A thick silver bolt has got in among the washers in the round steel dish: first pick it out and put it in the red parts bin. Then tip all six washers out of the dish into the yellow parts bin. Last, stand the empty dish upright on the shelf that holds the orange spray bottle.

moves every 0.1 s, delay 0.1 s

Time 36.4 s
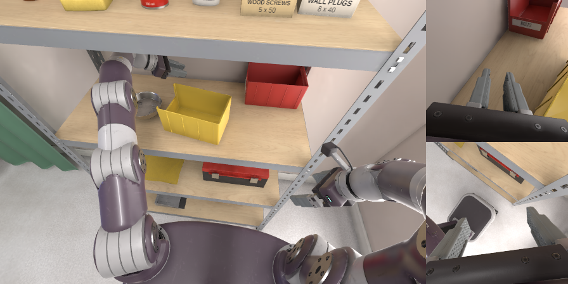C554 R564633305476592531578500562094e543533249 L463623427575555537527526407024e436581339

L447510480498501504500
L449511477498501504500
L450512474498501503500
L452512471498500503500
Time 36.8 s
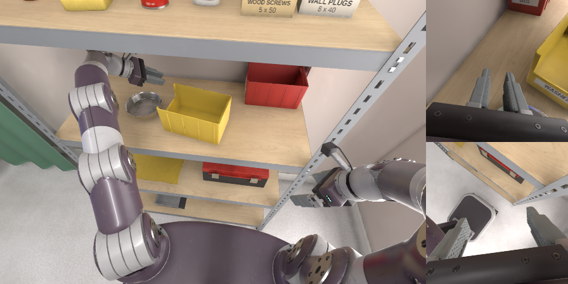C554 R564633305476592531578500562094e543533249 L441627418573559535525525406024e425581335

L454512469498499503504
L460511466499498503500
L466510464499497504504
Re500500500 L476506464500496506500e493468478
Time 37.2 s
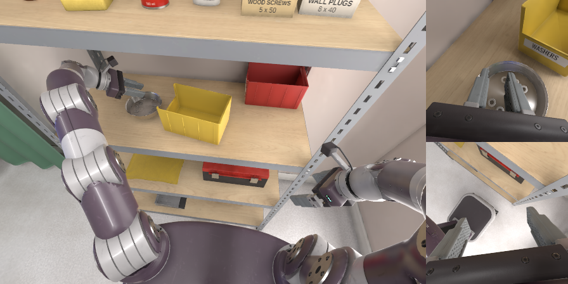C554 R564633305476592531578500562094e543533249 L425631407570561537527525407033e419577329

L486504464500495507503
L499501466501494509500
L510497470501493511500
L519494475500493512500
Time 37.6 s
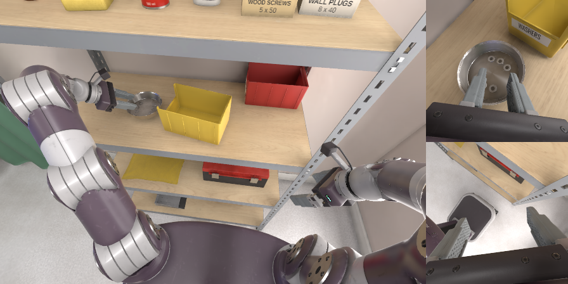C554 R564633305476592531578500562094e544533249 L421633393560567543532529410036e419562319

L523493480500494512500
L521493486500495510500
L517493491500496508500
L510495495
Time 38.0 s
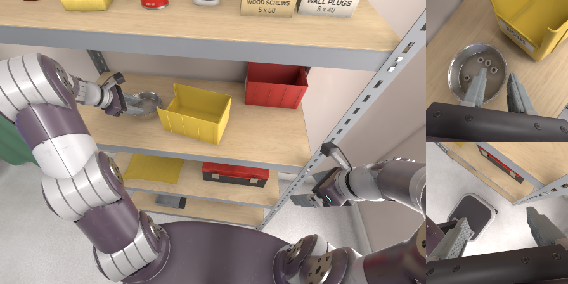C554 R563633305476592531578500562094e543533249 L429630386545575549535536413036e429548309

hold
hold
hold
hold
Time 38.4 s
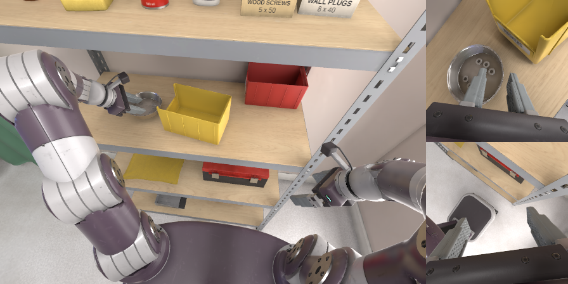C554 R564633305476592531578500562094e543533249 L431630385542576549535536414036e433545307

hold
L503499500
hold
hold
hold
